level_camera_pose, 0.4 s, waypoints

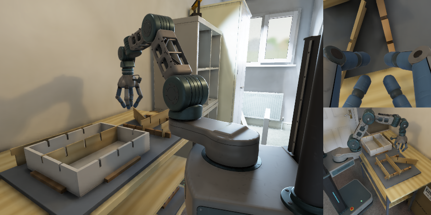R -172 203 944, 0 100 0, -100 0 3, 36, tips 0 -28 157, 28 0 157, 0 28 158, -28 0 158. Base. Camera 1189, 0 23 97, 100 1 0
R457551486500600500400500503036t500500500i500500500m500500500r500500500 B500500500

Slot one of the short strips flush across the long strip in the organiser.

R463554508500600500408500539036
